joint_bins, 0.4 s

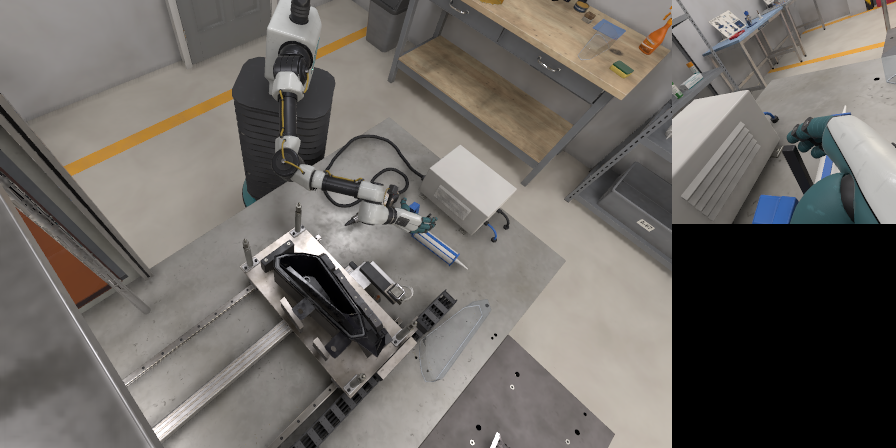R joints 19 65 81 105 -41 27, 574 -501 138, 45 77 -46, 86 -50 1, 96, tips 15 -17 120, 21 110 121, 4 111 123, -13 111 119, -28 109 99. Torso joints 267. Base. Camera 272 -1245 1182, 2 51 -86, 98 16 11

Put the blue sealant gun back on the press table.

142 120 146 49 91 163 255 128 128 128 128 128 128 128 128 128 128 128 128 128 128 128 128 128 128 128
